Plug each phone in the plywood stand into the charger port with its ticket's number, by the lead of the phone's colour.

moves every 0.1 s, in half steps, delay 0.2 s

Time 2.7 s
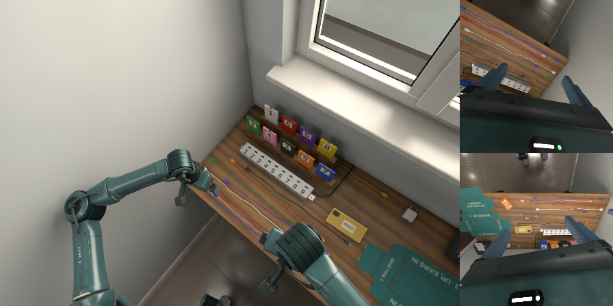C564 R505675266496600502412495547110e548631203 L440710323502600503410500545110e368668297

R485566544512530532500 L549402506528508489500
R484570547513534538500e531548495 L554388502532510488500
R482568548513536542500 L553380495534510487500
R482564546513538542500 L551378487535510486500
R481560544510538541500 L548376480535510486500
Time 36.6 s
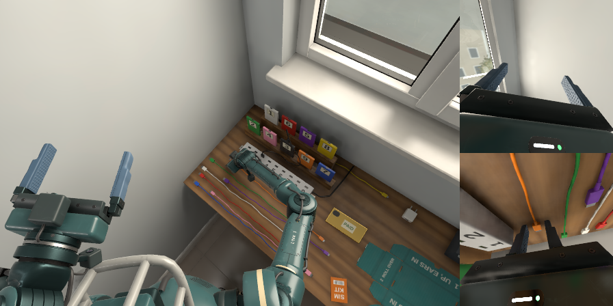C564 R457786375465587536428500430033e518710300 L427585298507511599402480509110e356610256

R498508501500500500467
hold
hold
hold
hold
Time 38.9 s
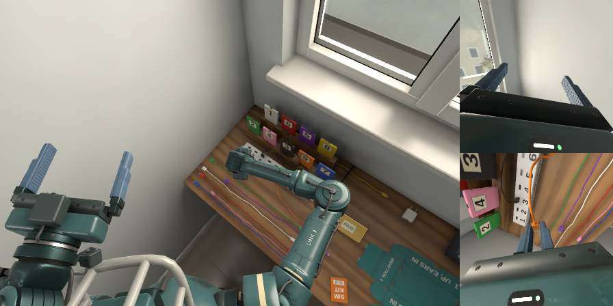C564 R478747351512594532484533407015e537683299 L427585298507511599402480509110e356610256

R584500433499464450500e535488471 Le500500500
R587510440499464450500
R589520450502464451500
R590528465502464451500
R588538477500466452500
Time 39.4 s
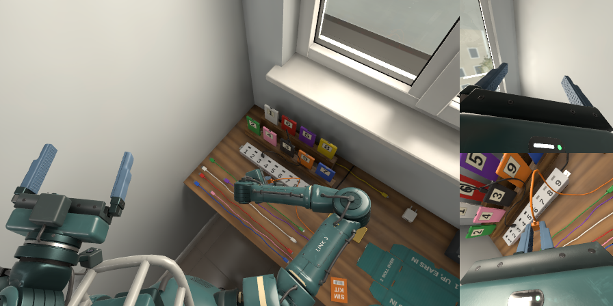C564 R497745335538583540527532409015e546678291 L427585298507511599402480509110e356610256

R584546496501466453500
R578554512501466455500e515528475
R566556524503472463500e511538477
R556554531501482473500e508534483
R543546531500490487500e500526491
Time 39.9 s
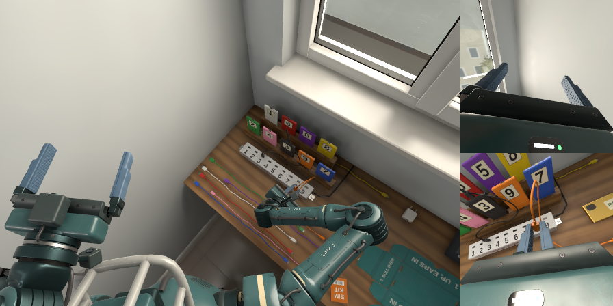C564 R523756329556559558568508427015e554683283 L427585298507511599402480509110e356610256

R530536526e501518493
R516524517e500514496
R507512510
R502504504
hold
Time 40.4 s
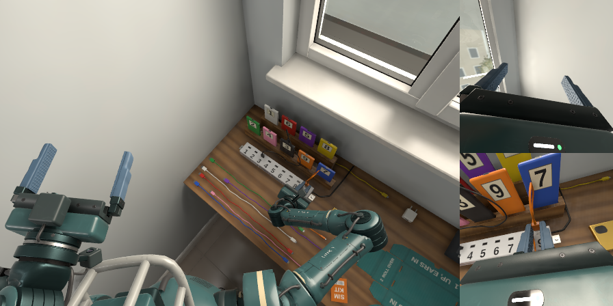C564 R534767336557552564575499434015e555690280 L427585298507511599402480509110e356610256

hold
R500500500
hold
hold
R500504500501500497500
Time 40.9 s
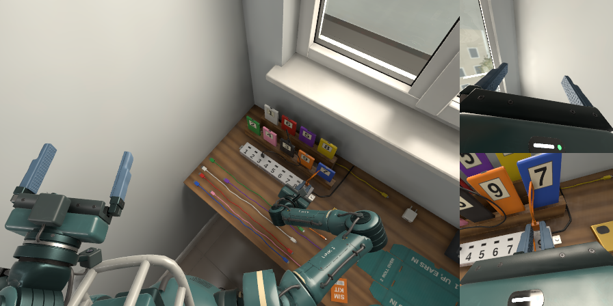C564 R534768337557552564575500434015e555690280 L427585298507511599402480509110e356610256

R500510500500498496500
R500512500
R500512500
R502512499
R502510499
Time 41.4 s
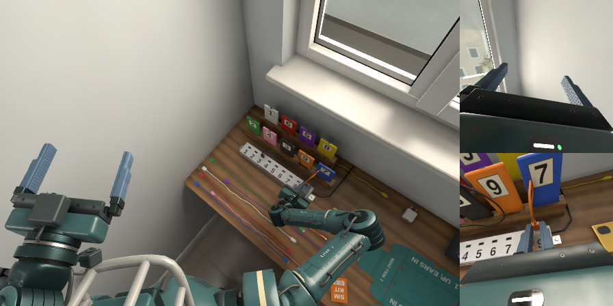C564 R534769337557551564575498434015e554691281 L427585298507511599402480509110e356610256

R500508500
R498508501
R500506500
R502506499499500503500
R502512499
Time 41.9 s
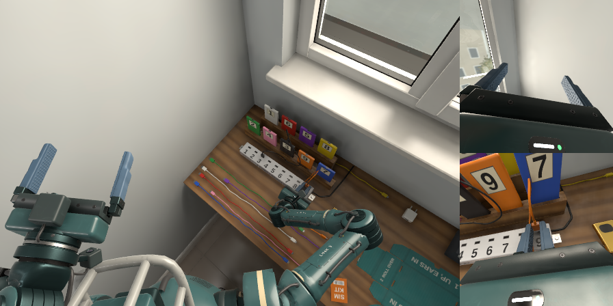C564 R534772337557551564575498434015e553692281 L427585298507511599402480509110e356610256

R500516500496500502500
R501516502
hold
hold
hold
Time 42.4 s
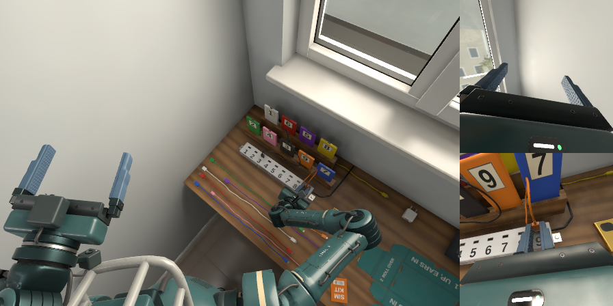C564 R534773337557551564575498434015e552693282 L427585297507510599402480509110e356610256

R502520499497500503500
R503526501
R503532501494500505500
R503532501492500506500
R503534501
hold
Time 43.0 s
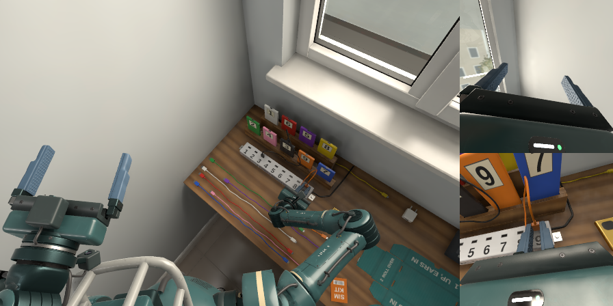C564 R534774337558551564575499434015e552694282 L427585297507510599402480509110e356610256

R503526501492498506500
R503516501495498503500
R502510499496498502500
R502502499498498501500
R500500500
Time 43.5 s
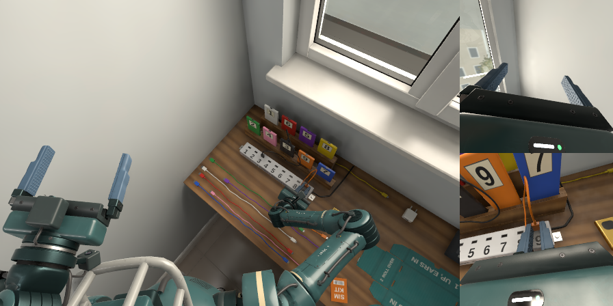C564 R534774337558550564575499434015e552694282 L427585297507510599402480509110e356610256

R500498500
hold
hold
R500498500499500498510
R500498500499500498509
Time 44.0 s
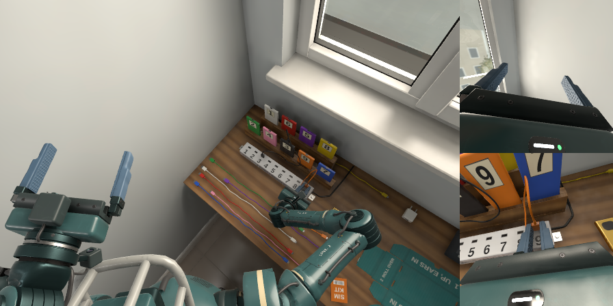C564 R534774337557551565575499434015e552693281 L427585298507511599402480509110e356610256

R500498500
hold
R497498495
R491490489
R481478478501502502500
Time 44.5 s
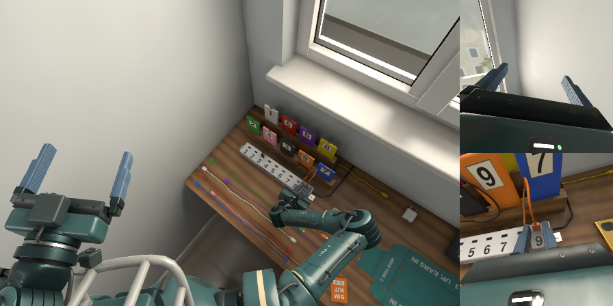C564 R534774337557551564575498434024e552693281 L427585298507511599402480509110e356610256

R472462464500504504500
R472454458498512510500
R475450461498526519500
R482446462496538528500
R489442461495544531500e515468489
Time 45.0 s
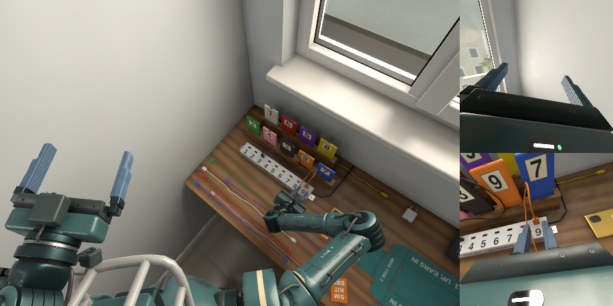C564 R529766329558554562573501431024e554691280 L427585298507511599402480509110e356610256

R498438457494548529497
R504436456495552527500
R514440454494554525500
R522444448493556523500
R530460442494558520500
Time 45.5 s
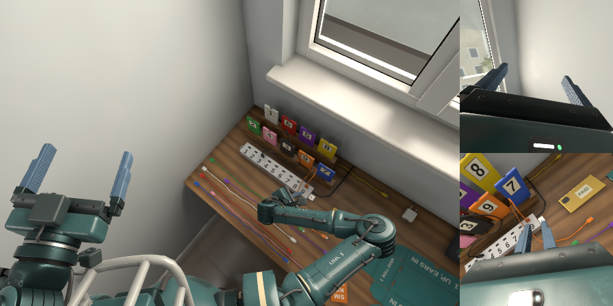C564 R526750318561572534537513408021e559684275 L427585298507511599402480509110e356610256

R538480434494558516500
R540506433492556512500
R536534439491558509500
R528554450490558507500
R519566460491558504500
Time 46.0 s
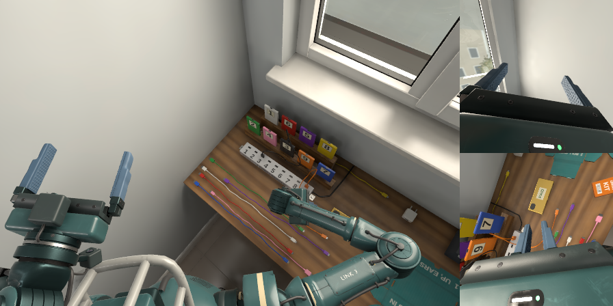C564 R534741304557582502488511401021e565679263 L427585298507511599402480509110e356610256

R513568470489554501500
R508566479490546498500
R505558487493532499500
R503550492497516499500
R503540497500506500500e496504511
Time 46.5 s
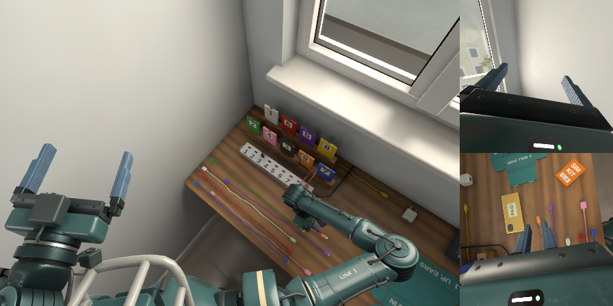C564 R540759292544582465436501423021e565682264 L427585298507511599402480509110e356610256

R502524499
R501510502
hold
R500500500
hold
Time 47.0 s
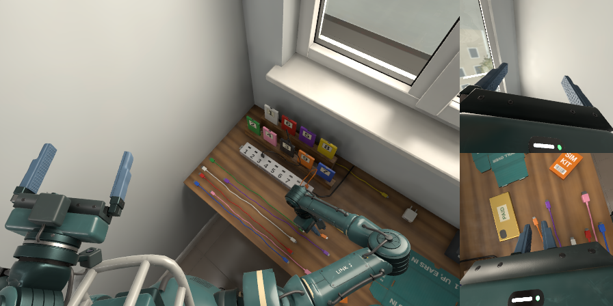C564 R540767291542582460431500428021e563684267 L427585298507511599402480509110e356610256

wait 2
R502508499500498500509
R505520497500494500500
R511534495500486500500
R515546493500480500500
R516550492500478500500
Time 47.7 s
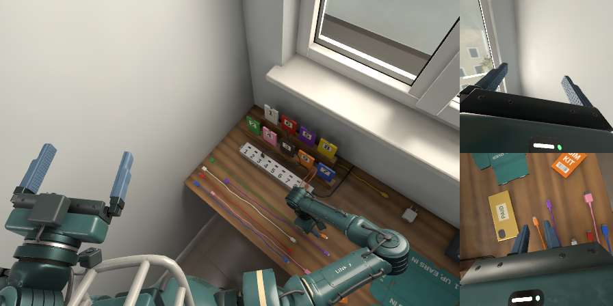C564 R541770290543582462433500426030e563685267 L427585298507511599402480509110e356610256

R516548492500480500500
R515542493500486500500
R512534492
R508522494
R507510497
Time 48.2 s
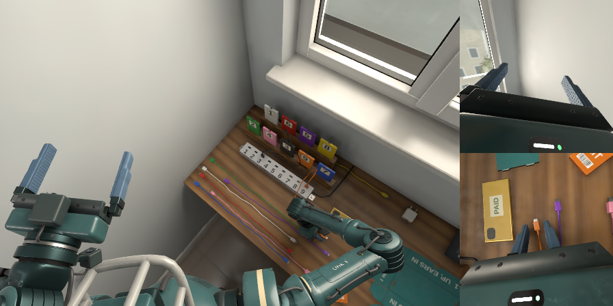C564 R546783288549582469446500416030e562689268 L427585298507511599402480509110e356610256

R504504498
hold
R504504498500500500470
hold
hold
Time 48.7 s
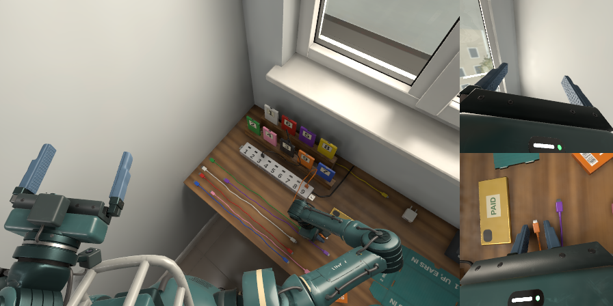C564 R546784288549582469446500416030e562690268 L427585298507511599402480509110e356610256

hold
hold
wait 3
R503492501
R503478501
R497454503503502501500
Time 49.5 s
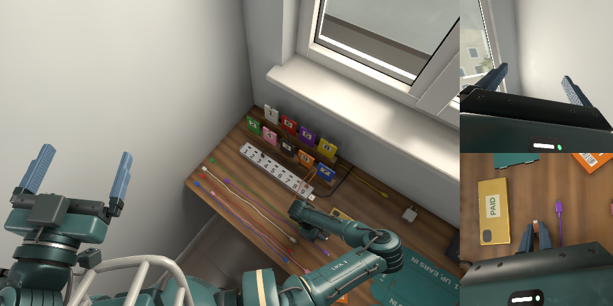C564 R546784287548582469446500416011e562690268 L427585298507511599402480509110e356610256

R492436506507506501500
R490434511519514502500
R489438514528522504500
R484438518537530505500
R480436524542534505500
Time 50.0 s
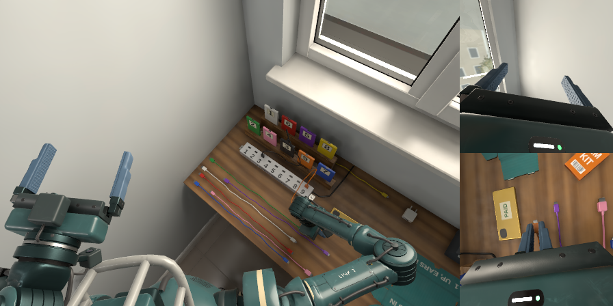C564 R545771289545586474440508420011e565684261 L427585298507511599402480509110e356610256

R475438531545534506500
R473442537545534506500
R472448544543534507500
R469452552543534507500
R469458556545534506500
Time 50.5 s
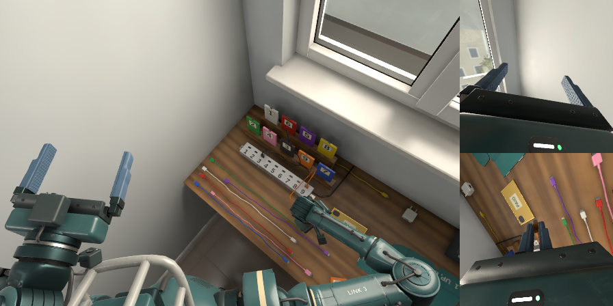C564 R538754297536593499419531451011e569677250 L427585298507511599402480509110e356610256

R469464561545532506500
R471470566545532506500
R475472571545534508500
R481474573545534508500
R483476574545534506500e489506543
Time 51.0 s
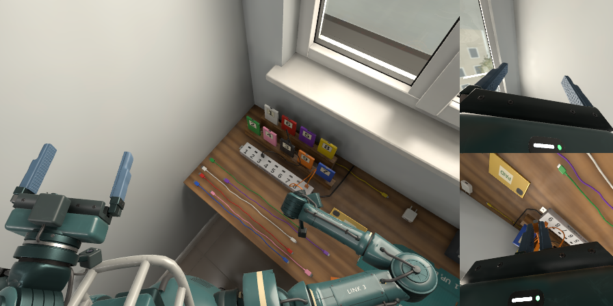C564 R530744314535590526408538493011e568677253 L427585298507511599402480509110e356610256

R488480574545534506500e484508547
R493482576545534506500e482508548
R499486575543534507500
R501490574544532509500
R507496572545532506500
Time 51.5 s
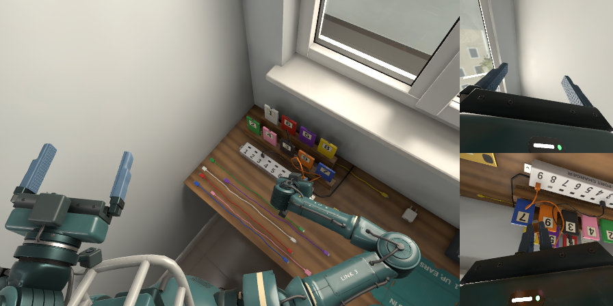C564 R527738334542576550411526536011e565680264 L427585298507511599402480509110e356610256

R512500569542532505500
R518508567533526505500
R521514561524518504500
R522518547514508502500
R520518533
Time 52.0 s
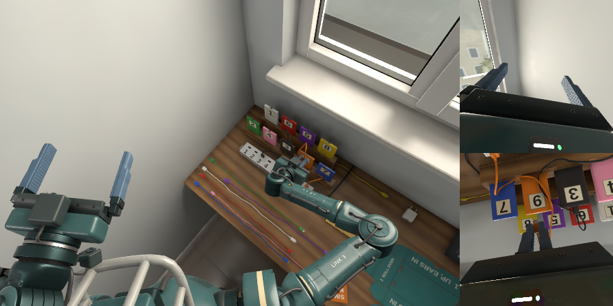C564 R530738353554558561424503565011e558685276 L427585298507511599402480509110e356610256

R514514520500500500500
R509508509
hold
hold
hold
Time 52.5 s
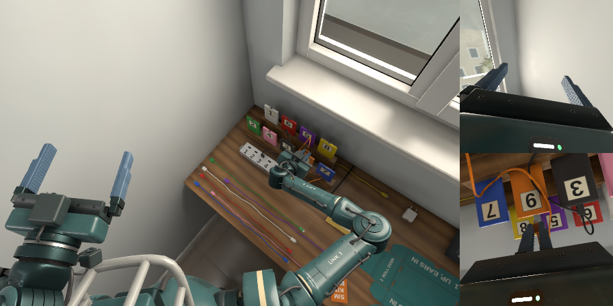C564 R534742360555556562425500566011e556687278 L427585298507511599402480509110e356610256

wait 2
R500504500501500497500
R501508502
R501510502501500497500
R500510500
R499508498
R498506501
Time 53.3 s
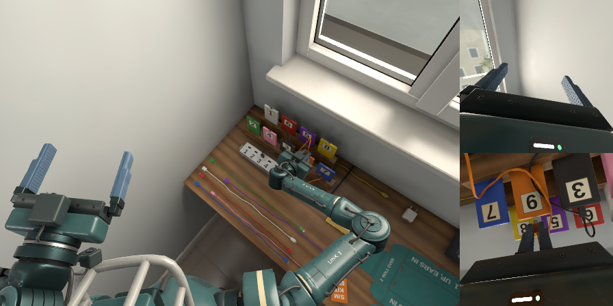C564 R534743360556555562425501567011e556688279 L427585298507511599402480509110e356610256

R498506501498500501500
R500508500
R500514500
R500518500497500503500
R500518500
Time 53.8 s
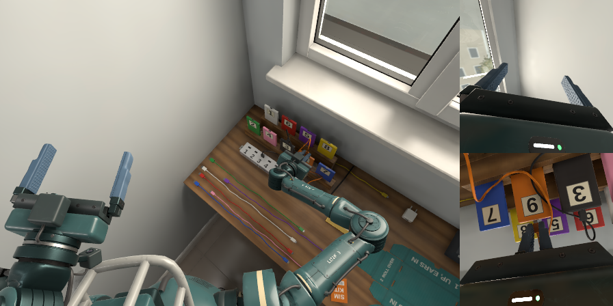C564 R534745360556555562425502567011e555689279 L427585298507511599402480509110e356610256

hold
hold
R501522497e499496503
R501526497495498503500
R502528499493500503500
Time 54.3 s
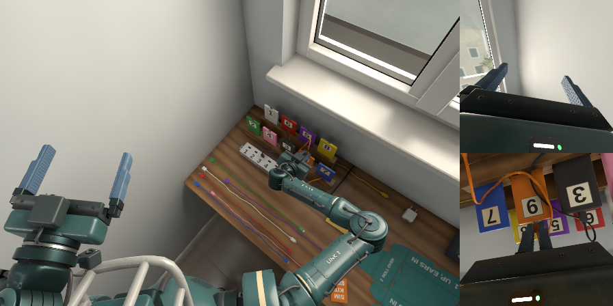C564 R534745360556555562426501567011e555689279 L427585297507510599402480509110e356610256

R502532499492500506500
R502534499
hold
R501526497493498503500
R499518498495498503500
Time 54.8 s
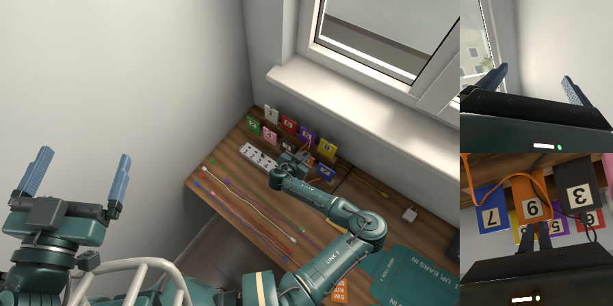C564 R534746360556555562426500567011e555688280 L427585297507510599402480509110e356610256

R501510497496500502500
R499502498497500499500
R502500499
R502498499
R502498499500500500500
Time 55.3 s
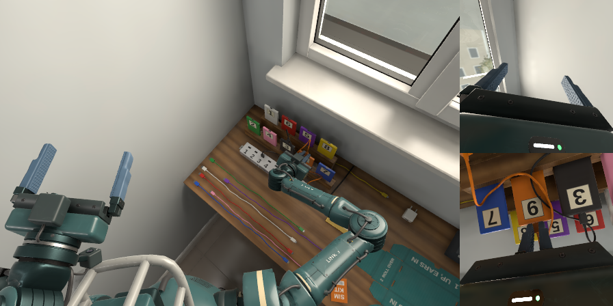C564 R534746360556555562425501567011e555689280 L427585298507511599402480509110e356610256

hold
hold
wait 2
R500500500500500500510
hold
R500502500
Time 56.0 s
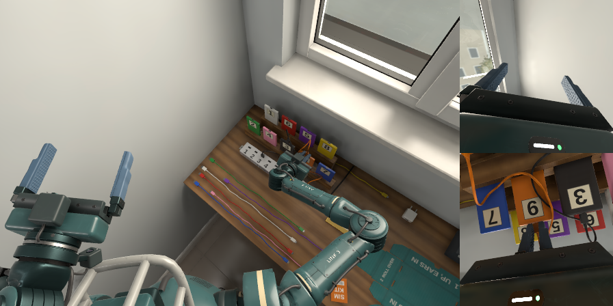C564 R534746360556555562425502567012e555688279 L427585298507511599402480509110e356610256

hold
R497500499500500500503
R492494493
R484488485
R467478471
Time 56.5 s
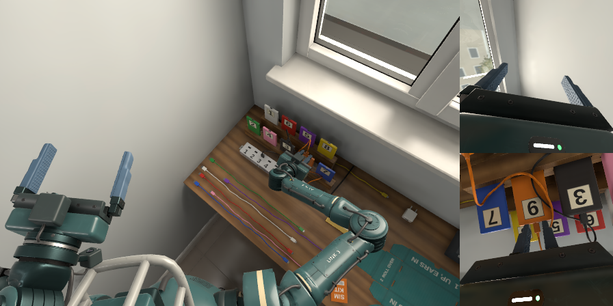C564 R534746360556555562425502567024e555688279 L427585298507511599402480509110e356610256

R447470461500498500500
R425466457497490499500
R409468460493480499500e489496518
R396474471488466499500e483490525
R387480484486454498500
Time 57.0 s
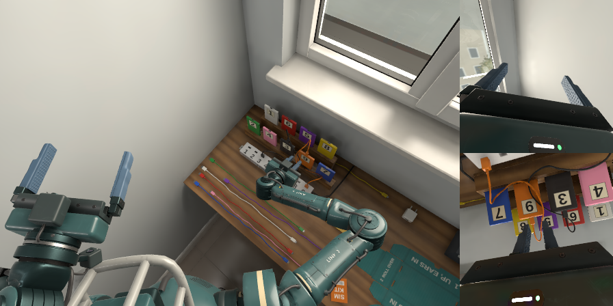C564 R520739351553556564422502562024e555688280 L427585298507511599402480509110e356610256

R380486498484448499500
R374490514482446499500
R374498527482446499500e459488545
R378504536482446499500
R381512544482444499500
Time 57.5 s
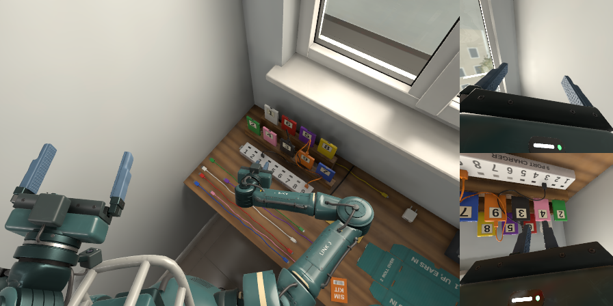C564 R488734350523565572403510522024e548687288 L427585298507511599402480509110e356610256

R386522548482444499500
R392534552482444499500
R398546551482446499500
R408562549483446501500e438510533
R419578544483446501500
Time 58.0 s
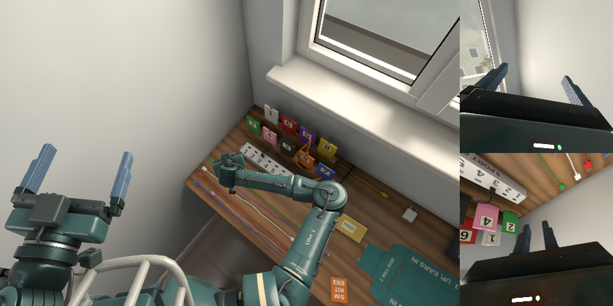C564 R457741362488577562405510469024e534686300 L427585298507511599402480509110e356610256

R435586536483448501500
R450592525485452500500
R468590517488462499500
R481584511493474499500
R491570509496486500500
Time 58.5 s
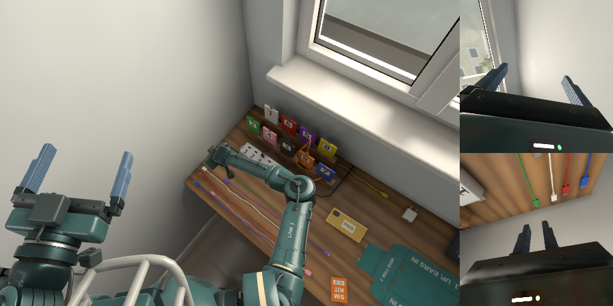C564 R438762372464586538430502429024e517692307 L427585298507511599402480509110e356610256

R497552503
R501530502
R501516502
R501506502
R500504500
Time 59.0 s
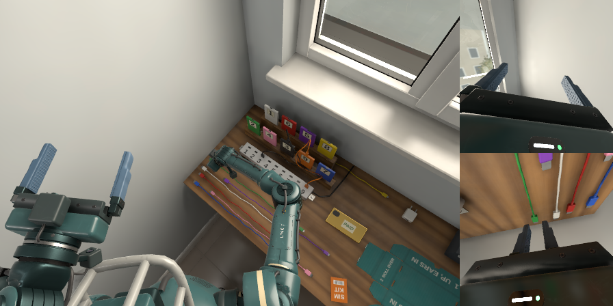C564 R436776373461587531437500422024e508701307 L427585298507511599402480509110e356610256

hold
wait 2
R497506503500500500509
R494516507500502500500
R488530512500504500500
R484538518500504500500
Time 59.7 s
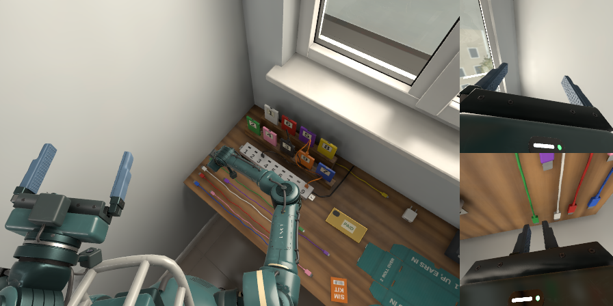C564 R436777373461587532437500422026e507702306 L427585298507511599402480509110e356610256

R484534518
R488526512500502500500
R494516507
R497510503
hold
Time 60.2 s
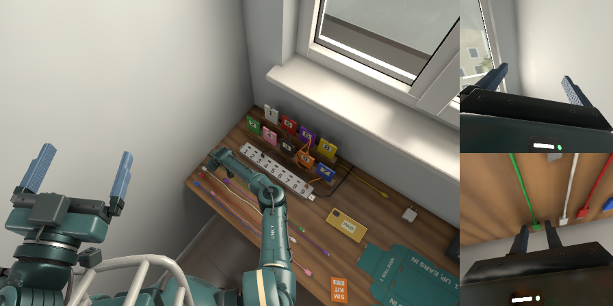C564 R433785377462587532435500424033e496707305 L427585298507511599402480509110e356610256

R499508503500500500467
hold
hold
hold
hold
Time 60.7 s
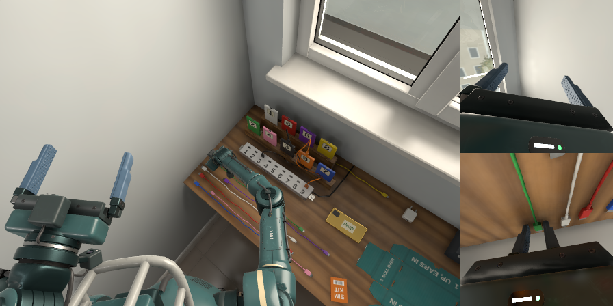C564 R433786378463587533434501425023e495708305 L428585298507511599402480509110e356610256

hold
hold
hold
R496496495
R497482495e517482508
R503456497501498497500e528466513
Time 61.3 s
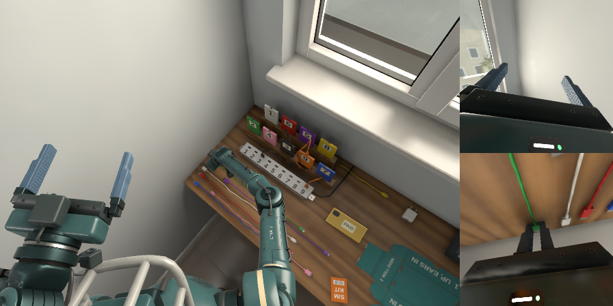C564 R433786378462587533435500424015e495708305 L427585298507511599402480509110e356610256

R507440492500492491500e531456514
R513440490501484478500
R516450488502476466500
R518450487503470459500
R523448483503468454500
